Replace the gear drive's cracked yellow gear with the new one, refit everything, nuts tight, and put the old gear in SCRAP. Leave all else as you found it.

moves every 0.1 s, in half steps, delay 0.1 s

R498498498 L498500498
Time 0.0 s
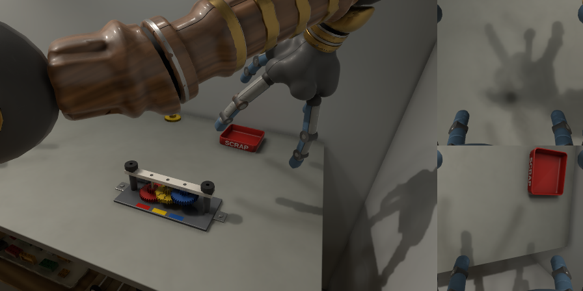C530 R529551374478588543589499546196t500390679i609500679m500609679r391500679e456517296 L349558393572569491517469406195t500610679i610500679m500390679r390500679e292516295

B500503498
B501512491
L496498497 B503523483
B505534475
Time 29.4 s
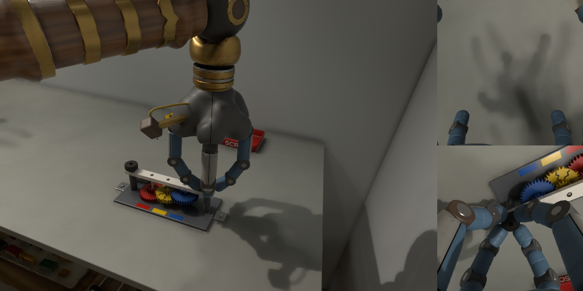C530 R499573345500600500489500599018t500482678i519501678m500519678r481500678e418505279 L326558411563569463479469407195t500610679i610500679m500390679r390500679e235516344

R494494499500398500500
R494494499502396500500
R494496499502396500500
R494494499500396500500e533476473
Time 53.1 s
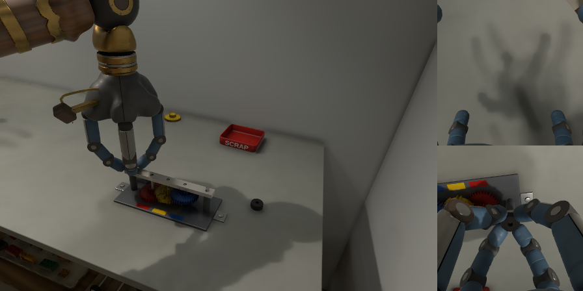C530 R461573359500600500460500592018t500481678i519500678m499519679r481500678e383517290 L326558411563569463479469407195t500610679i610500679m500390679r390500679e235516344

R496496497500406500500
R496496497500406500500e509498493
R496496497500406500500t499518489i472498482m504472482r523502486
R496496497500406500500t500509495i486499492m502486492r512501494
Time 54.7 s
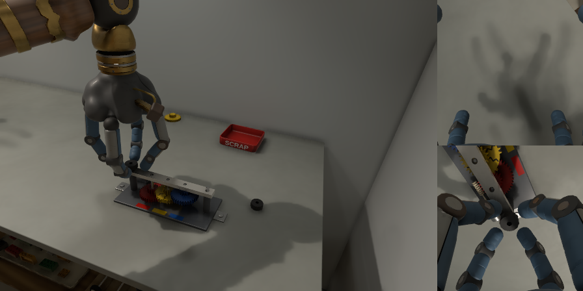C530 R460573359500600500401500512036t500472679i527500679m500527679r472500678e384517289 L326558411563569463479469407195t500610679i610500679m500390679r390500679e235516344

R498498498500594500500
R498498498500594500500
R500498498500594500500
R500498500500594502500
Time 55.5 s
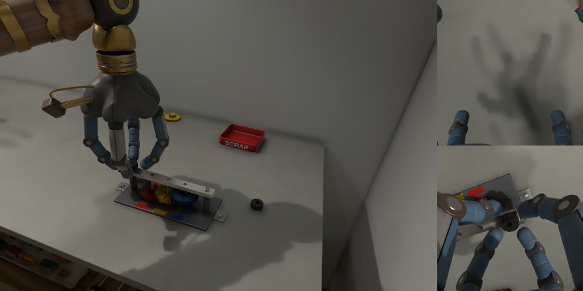C530 R460573359500600500509500600036t500472679i528500679m500527679r472500678e382517291 L326558411563569463479469407195t500610679i610500679m500390679r390500679e235516344

R498498500500594500500
R498498498500594500500
R498498500500594502500
R498498498500594500500
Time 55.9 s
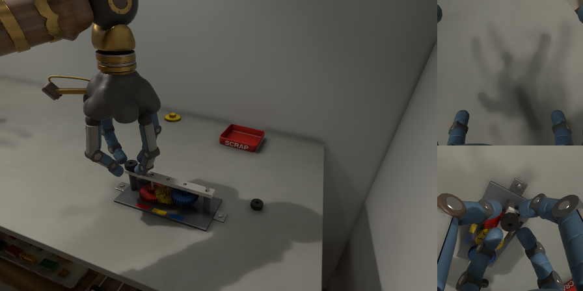C530 R460573359500600500567500574036t500472679i528500679m500527679r472500678e382517291 L326558411563569463479469407195t500610679i610500679m500390679r390500679e235516344

R498498498500594500500
R498498498500594500500
R500498498500594500500
R498498498500594500500
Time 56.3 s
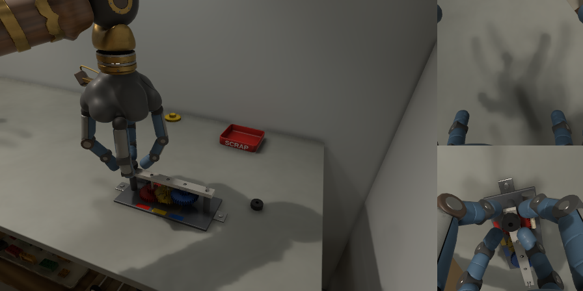C530 R460573359500600500600500502036t500472679i528500679m500527679r472500678e382517292 L326558411563569463479469407195t500610679i610500679m500390679r390500679e235516344

R498498500500594500500
R498498500500594500500
R498498498500594500500
R498500498500594500500
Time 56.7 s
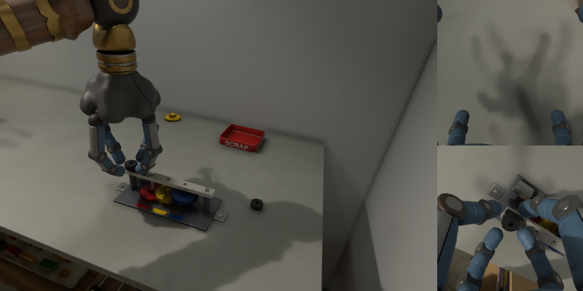C530 R460573359500600500582500442036t500472679i528500679m500527679r472500678e382517292 L326558411563569463479469407195t500610679i610500679m500390679r390500679e235516344

R498500498500594500500
R498498500500594500500
R498498498500594498500t500503500i498500500m500497500r502500501
R498498500500592498500t500506500i495500500m500495500r504500501
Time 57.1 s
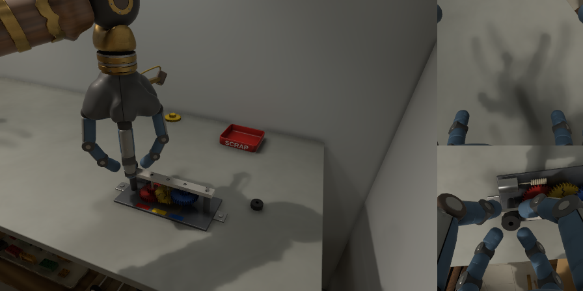C530 R460573359499600500522500403036t500472679i528500679m500527679r472500678e382517292 L326558411563569463479469407195t500610679i610500679m500390679r390500679e235516344

R498498498500592500500
R498498500500566500500t500506500i495500500m500495500r506500500
R498498500500526500500t500506500i495500500m500495500r506500500
R498498498500504500500t500506500i495500500m500495500r506500500
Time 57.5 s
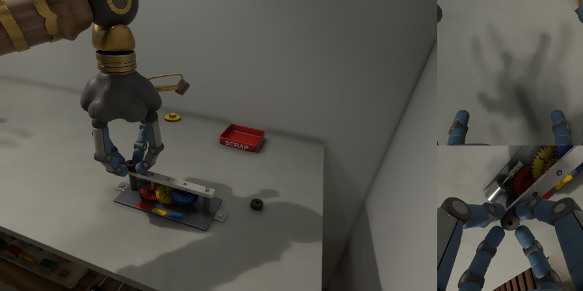C530 R460573359500600500460500408025t500478679i523500679m500523679r476500679e381517293 L326558411563569463479469407195t500610679i610500679m500390679r390500679e235516344

Rt500500499i500500499m500497499r506500499
Rt500505498i496500498m500496498r504500498
R498500498500470500500t500513493i485500492m500485492r514500492
R500498498500432500500t500519491i477500488m500478488r521500487e509498495
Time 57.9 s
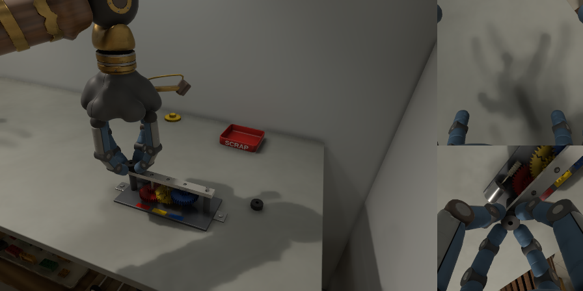C530 R460573359500600500461500408021t500479680i522500679m500520679r481500680e381517293 L326558411563569463479469407195t500610679i610500679m500390679r390500679e235516344

R498498498500412500500t500519489i475499486m501476485r524500485
R498498498500406500500t500520488i474498484m501473483r526500483
R498496498500404500500t500522487i472498483m502471482r528501482
R498496498500406500500
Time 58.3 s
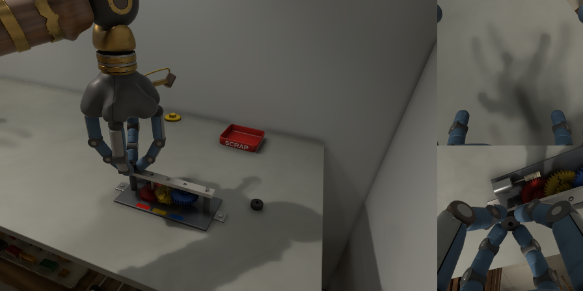C530 R460573359500600500518500402018t500481679i520501678m499519679r482499679e382517292 L326558411563569463479469407195t500610679i610500679m500390679r390500679e235516344

R498496498500406500500
R498496498502406500500
R498496500502406500500
R498496500500404500500
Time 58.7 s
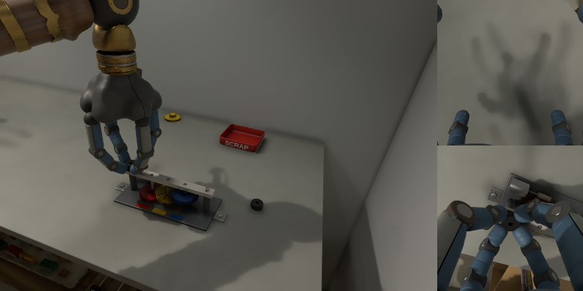C530 R460573359500600500579500438018t500481679i520501678m499519679r482500679e382517292 L326558411563569463479469407195t500610679i610500679m500390679r390500679e235516344

R498496500500404498500
R498496500500406498500
R498496500500406500500
R498496500500406500500i472497483m503471481r528501482
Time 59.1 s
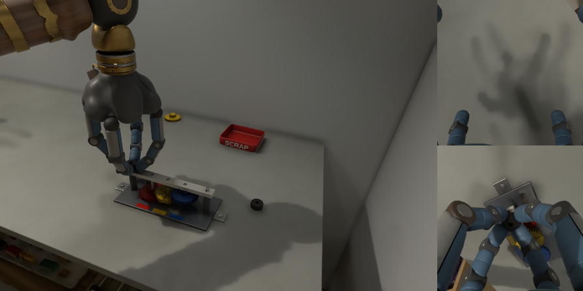C530 R461573359500600500600500507018t500482679i520501678m499519679r482500679e381517292 L326558411563569463479469407195t500610679i610500679m500390679r390500679e235516344

R498496500500406500500e511498494
R498496500500406500500
R496496499500406500500
R496496499500406500500
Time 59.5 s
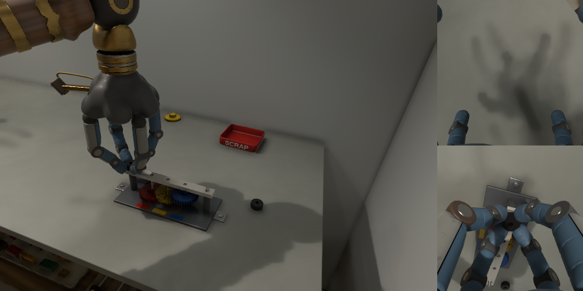C530 R461573359500600500570500571018t500482679i520501679m499519679r482500679e383517291 L326558411563569463479469407195t500610679i610500679m500390679r390500679e235516344

R496496499500406500500
R496496499500406500500
R496496499500406500500
R496496499502404500500
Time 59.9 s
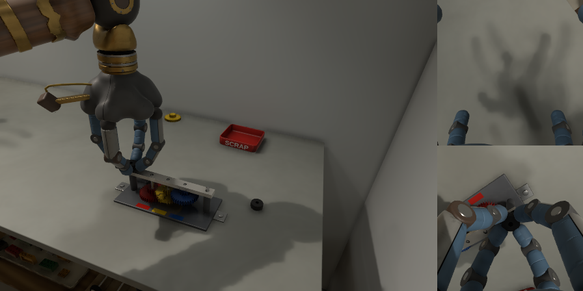C530 R461573359500600500505500600018t500482679i520501679m499519679r482500679e383517291 L326558411563569463479469407195t500610679i610500679m500390679r390500679e235516344

R496496499502404500500
R496496499500406500500i472496482r528501482
R496496499500406498500
R496496497500406498500
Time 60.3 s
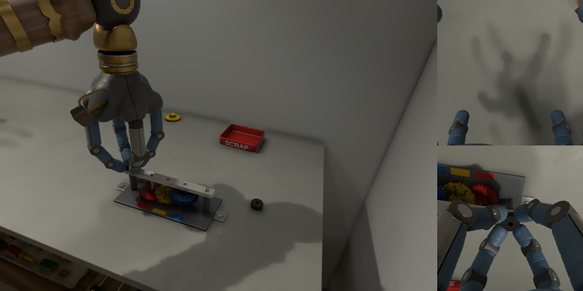C530 R461573359500600500437500578018t500481679i520501679m499519679r482500679e384517290 L326558411563569463479469407195t500610679i610500679m500390679r390500679e235516344

R496496497500406500500e509500493
R496496497500406500500t500515491i480498488m502479487r520501488
R496496497500406500500t500505498i494500497m501494497r506500497
R496496497500408500500t500499500i501500500m500501500r499500500
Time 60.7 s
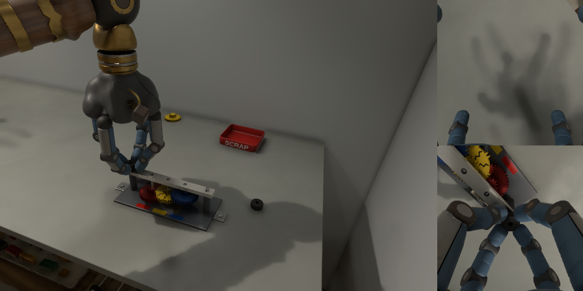C530 R461573359500600500401500516019t500481679i520500679m500519679r482500679e384517289 L326558411563569463479469407195t500610679i610500679m500390679r390500679e235516344

R496496497500438500500t500499500i501500500m500501500r499500500
Rt500499500i501500500m500502500r499501500
R498498498500496500500t500499499i502500499m500502499r498501499
Rt500494498i506500499m500506499r494501499
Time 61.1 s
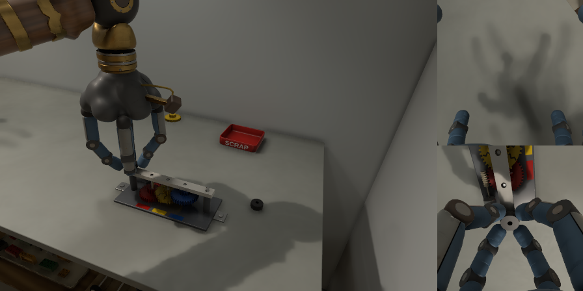C530 R460573359500600500404500471023t500478680i522501679m499521679r479500679e384517289 L326558411563569463479469407195t500610679i610500679m500390679r390500679e235516344

Rt500492498i507499500m501506500r492500499
Rt500494499i504499500r494500500
R498498500502512500500t500498501
R498498500500550500500r500500501
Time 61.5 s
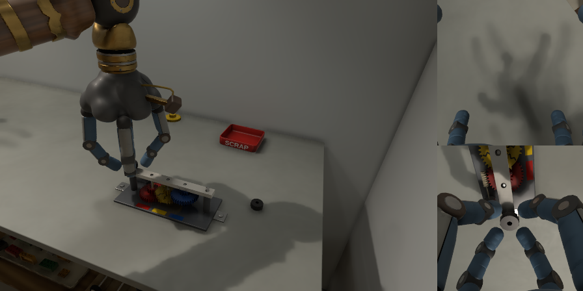C530 R460573359500600500404500471036t500471678i528500679m500527678r472500678e385517289 L326558411563569463479469407195t500610679i610500679m500390679r390500679e235516344

R498498498500582500500t500501500
R498498498500592500500
R498498498500594500500i500500501
R498498500500594500500
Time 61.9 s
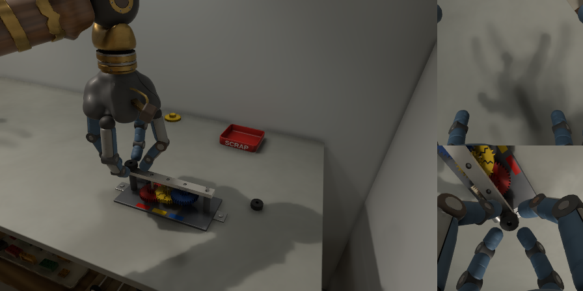C530 R460573359500600500405500531036t500472679i527500678m500527679r472500679e383517290 L326558411563569463479469407195t500610679i610500679m500390679r390500679e235516344

R498500500500594500500
R500498498500594500500
R498498498500594500500
R498498500500594500500
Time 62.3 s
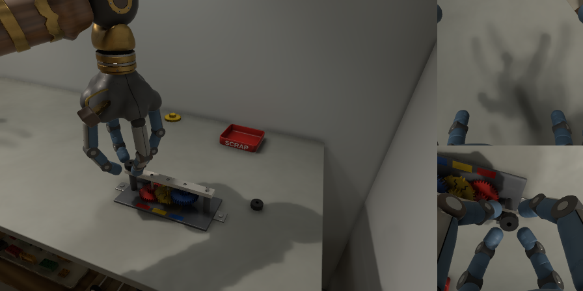C530 R460573359500600500442500582036t500472679i528500679m500527679r472500679e383517290 L326558411563569463479469407195t500610679i610500679m500390679r390500679e235516344

R498498500500594502500
R498498498500594502500
R498500498500594500500e507498497
R498500500500594500500
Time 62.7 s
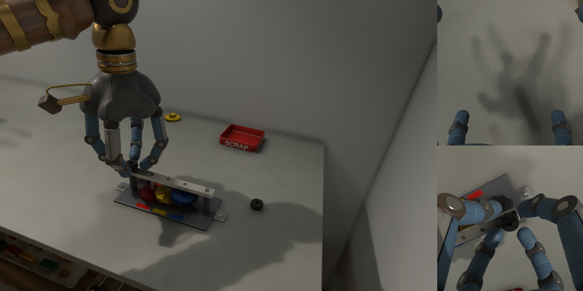C530 R460573359500600500511500599036t500472679i527500679m500527679r472500679e382517291 L326558411563569463479469407195t500610679i610500679m500390679r390500679e235516344

R500498498500594500500
R498498500500594500500
R498498498500594500500
R498498498500594500500
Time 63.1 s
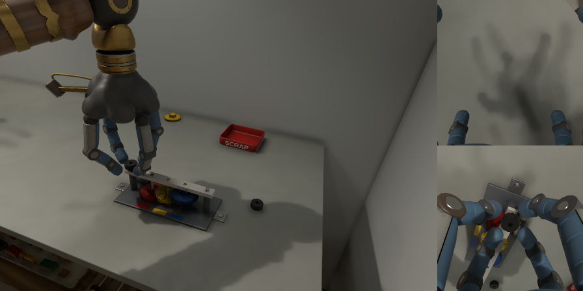C530 R460573359500600500575500567036t500472679i527500679m500527679r472500679e383517291 L326558411563569463479469407195t500610679i610500679m500390679r390500679e235516344

R498498498500594500500
R498498500500594500500
R498498500500594500500
R500498498500594500500
